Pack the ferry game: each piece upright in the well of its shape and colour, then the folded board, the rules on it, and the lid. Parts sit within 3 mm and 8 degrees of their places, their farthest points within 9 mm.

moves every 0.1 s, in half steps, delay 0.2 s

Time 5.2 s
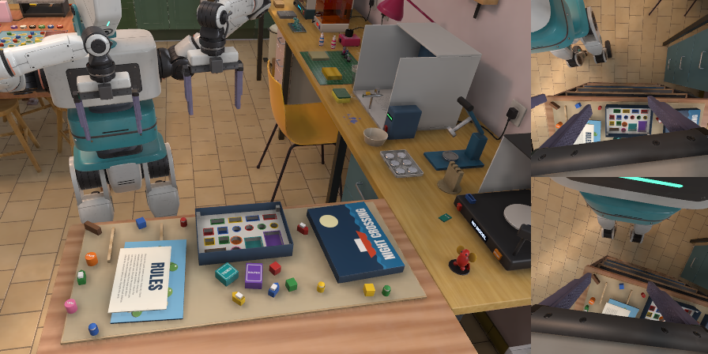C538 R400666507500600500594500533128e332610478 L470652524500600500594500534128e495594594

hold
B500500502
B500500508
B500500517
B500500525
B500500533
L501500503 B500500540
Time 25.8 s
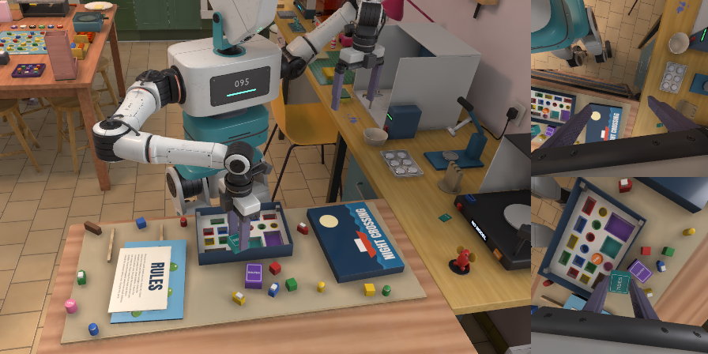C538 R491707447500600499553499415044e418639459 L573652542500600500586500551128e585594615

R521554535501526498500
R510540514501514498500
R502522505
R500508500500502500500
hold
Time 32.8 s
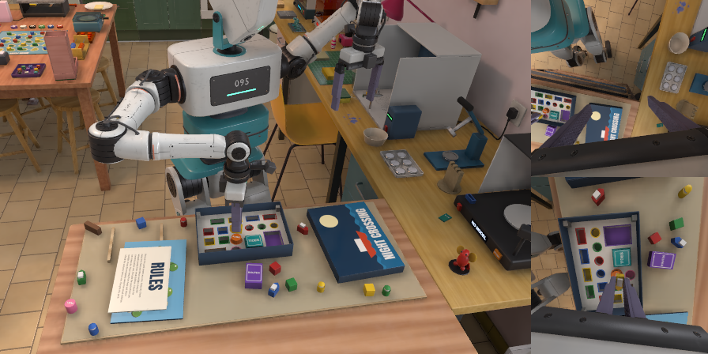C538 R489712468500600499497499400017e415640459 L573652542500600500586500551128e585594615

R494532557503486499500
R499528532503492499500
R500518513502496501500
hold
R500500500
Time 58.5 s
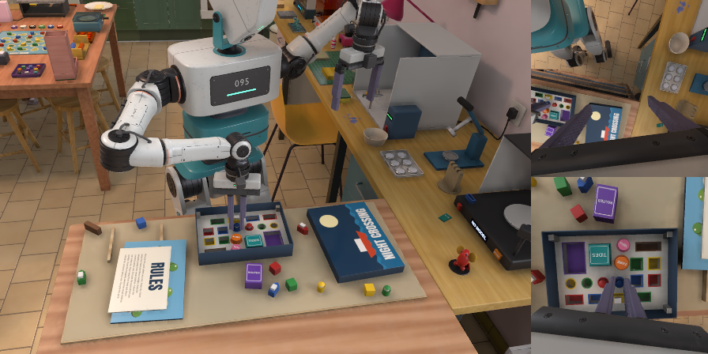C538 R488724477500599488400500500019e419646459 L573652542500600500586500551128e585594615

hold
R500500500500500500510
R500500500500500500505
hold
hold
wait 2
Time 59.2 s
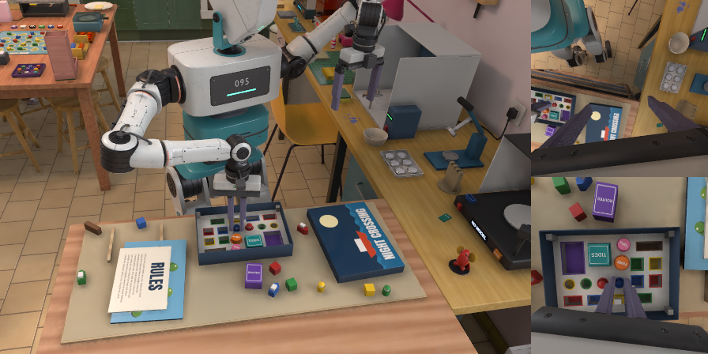C538 R488726477500599488400500500019e419646459 L573652541500600500586500551128e585594615

hold
R500486500
R500468500
R483456500500496500500e478472501 Le500502500
R458454499502490501503e449468505
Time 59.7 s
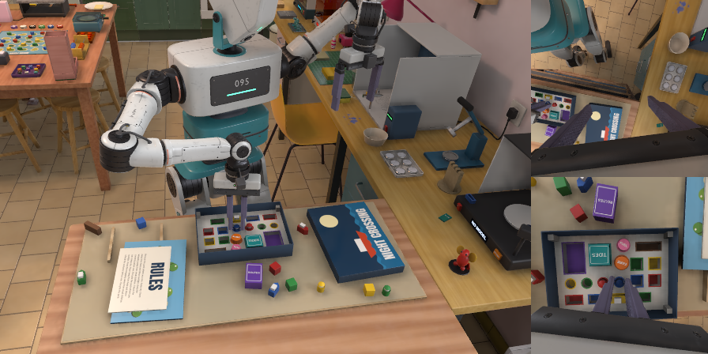C538 R488723477500599488400500500024e419646459 L573652541500600500586500551128e585594615

R424462498502482501500
R395474496504474501506
R378488496504466501500
R374498496504462501503
R372504496505460504500
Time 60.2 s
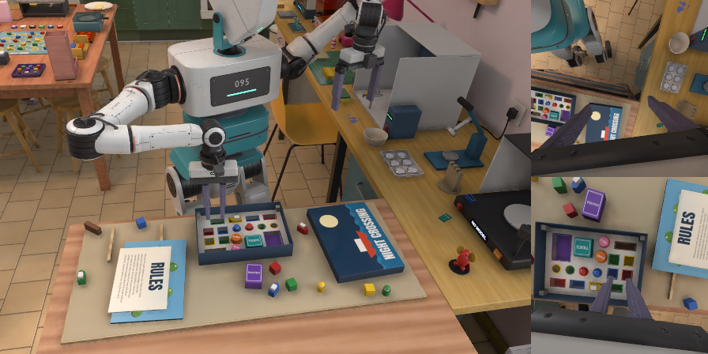C538 R470714477502599490401500484030e400640462 L573652541500600500586500551128e585594615

R372506496505458504500
R374508496505456504500
R374510496504456506500
R374512496504456506500
R374514496504458506500e441514638
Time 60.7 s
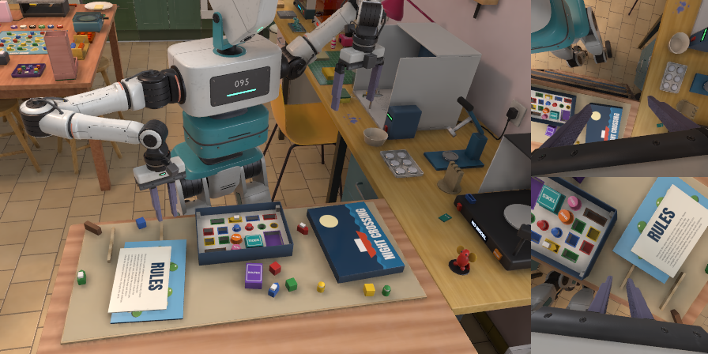C538 R435715476504600495415501447033e361644490 L573652542500600500586500551128e585594615

R372514496504460506500e460514628
R374512496502462505500e478504613
R380510497502466505500e489502594
R391508496502472505500
R413508498501480504500
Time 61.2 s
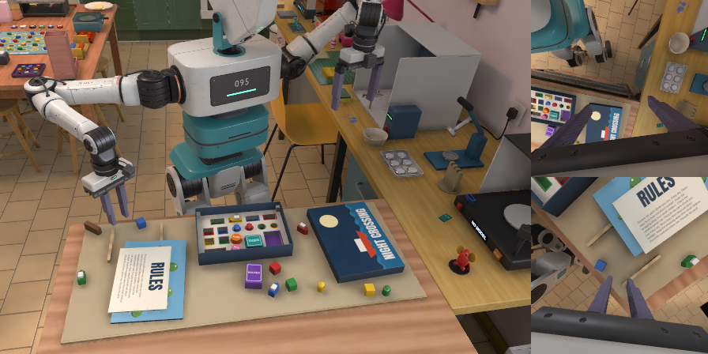C538 R400718475502600499441500420033e347646527 L573652541500600500586500551128e585594615

R439504497499488502500
R465500498499494502500
hold
hold
hold
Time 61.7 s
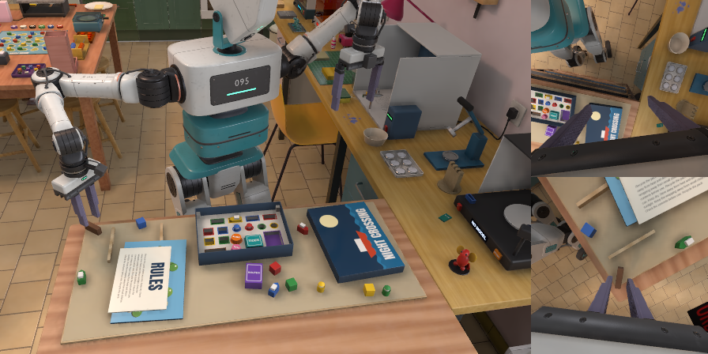C538 R382719475501600500452500412033e346646541 L573652542500600500586500551128e585594615

hold
R500518500500502500500
R502536501e499504496
R500534500500502500500e499506496
R500522500500502500477e501508496
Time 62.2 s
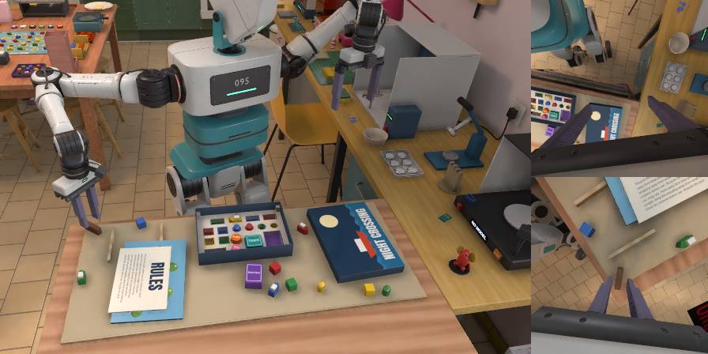C538 R382722475500600500451500413033e346645541 L573652542500600500586500551128e585594615

R500512500e501502498
R500508500
hold
hold
hold
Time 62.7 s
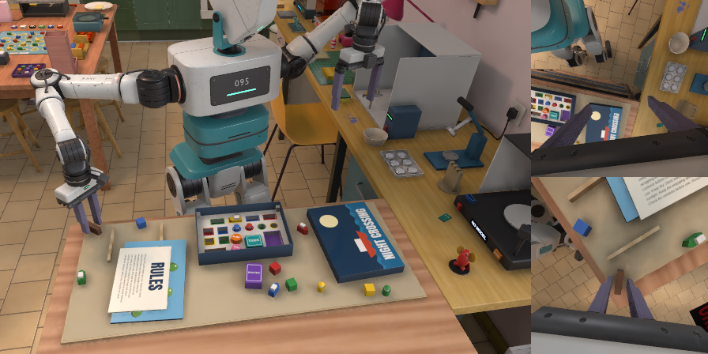C538 R382727475500600500450500413023e346646540 L573652541500600500586500551128e585594615

hold
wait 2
R500484500
R507466498500498500500
R532456493500494500500
R562456487502490501500e501506445
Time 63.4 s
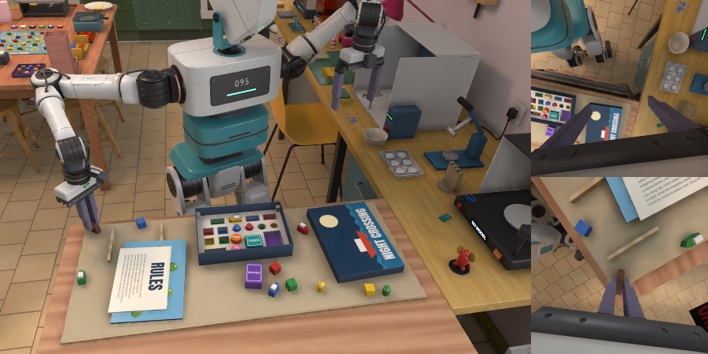C538 R383724475500600500451500413014e346646540 L573652541500600500586500551128e585594615

R590458482502484501500
R606462477500480500500
R613468475500476500500
R615472476501474498500
R618476475501472498500e550496375
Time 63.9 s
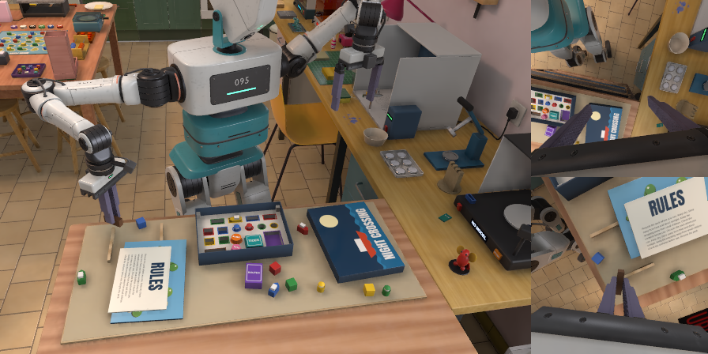C538 R401714471499600500461500408014e347646523 L573652542500600500586500551128e585593615

R618480475499472497500
R618482475498472499500
R620488475501472498500
R620494475501472498500
R620500475499472497500
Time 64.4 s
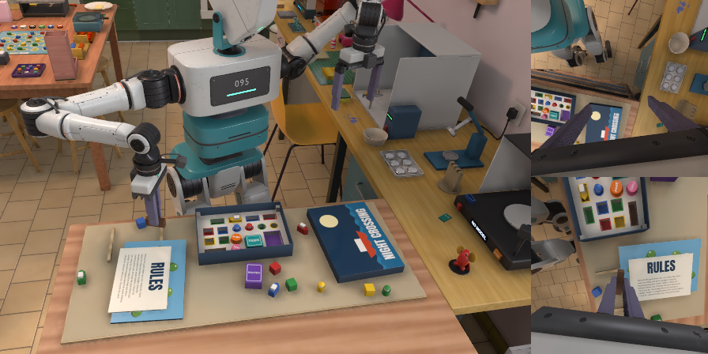C538 R437707463499600500489500401014e363643488 L573652542500600500586500551128e585594615

R618510475499474497500
R613522475498478499500
R592540480498482499500
R565552485499486497500
R535552491
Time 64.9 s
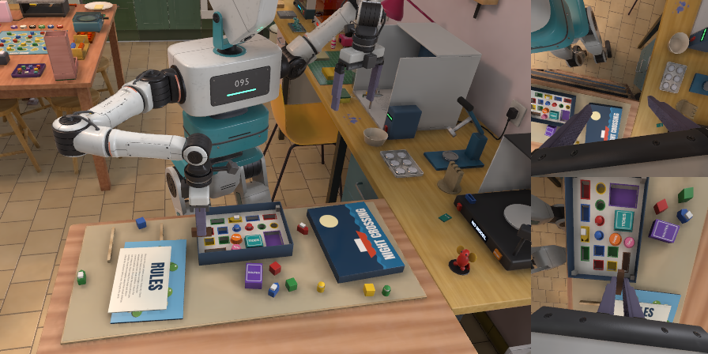C538 R468710457499600500513501401014e392641465 L573652541500600500586500551128e585594615

R510542495499498497500
R501522498
R498506499
hold
hold
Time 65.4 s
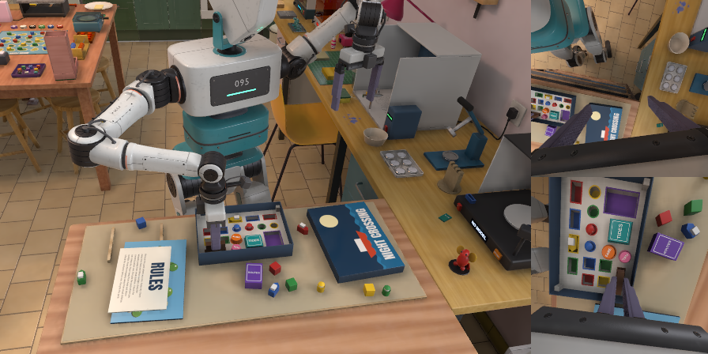C538 R475720455500600500517500401014e400645462 L573652541500600500586500551128e585594615

hold
R501504498
R499506497
R498508499
R500510500
R500510500
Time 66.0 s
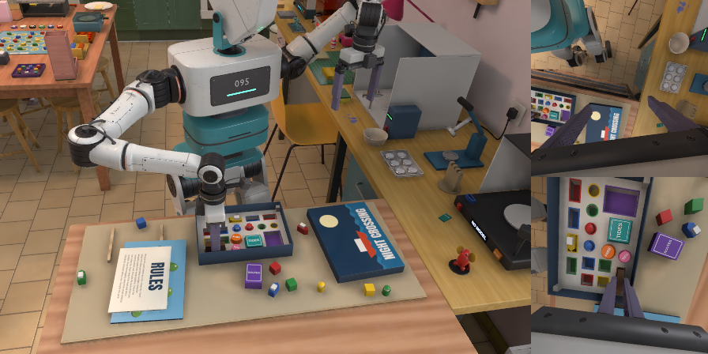C538 R475721455500600500517500401014e400645462 L573652541500600500586500551128e585594615

R500508500
R500508500
R500510500
R500512500
R500512500
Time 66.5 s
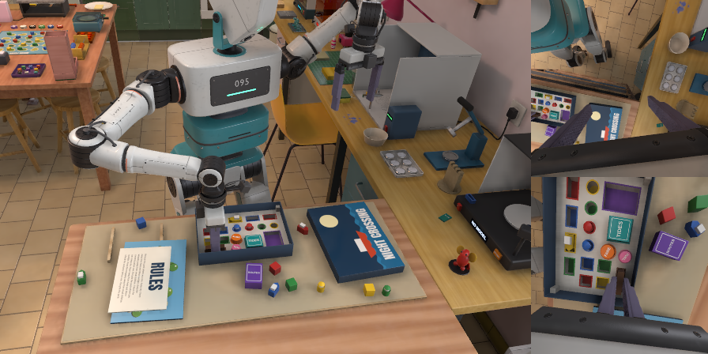C538 R475724455500600500517500401014e400646462 L573652542500600500586500551128e585594615

R500508500
hold
hold
R500500500500498500510
R500500500500498500505
hold
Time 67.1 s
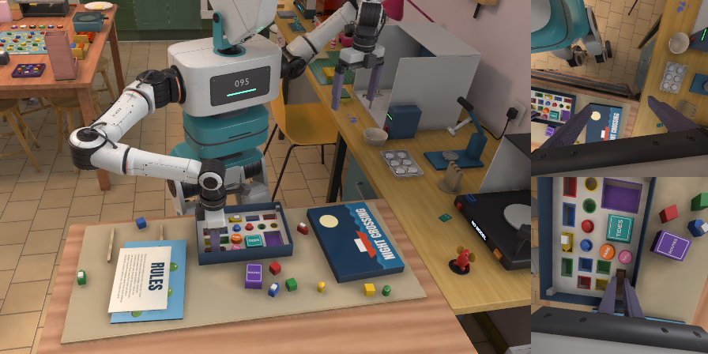C538 R475726455500600500517500401014e401647462 L573652542500600500586500551128e585594615

hold
hold
hold
R500498500
R500486500
R500470500e498480499
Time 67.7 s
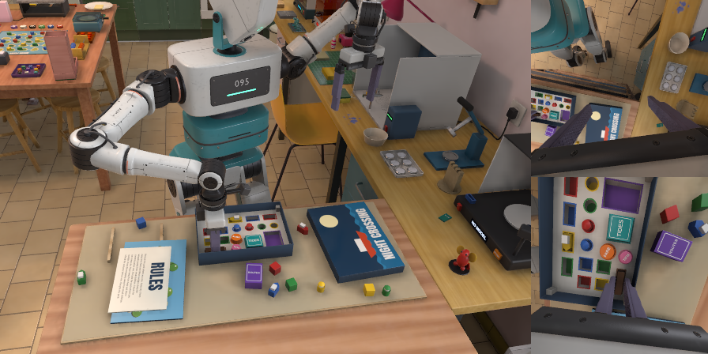C538 R475726455500600500518500402019e401647462 L573652541500600500586500551128e585594615

R486458497500508500500
R467448490500516500506
R441450481500526500500
R414458473502536501511
R396470471502546501500
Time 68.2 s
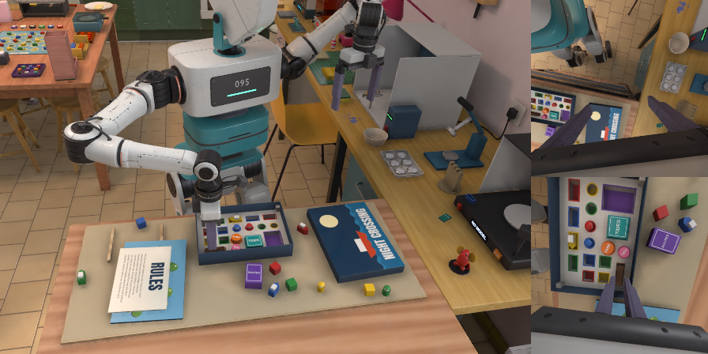C538 R471717454500600500512500401019e397643463 L573652542500600500586500551128e585594615

R393478467499552502511
R393486467499556502500
R393490467500558500500
R393494467500558500500
R395500468501558503500
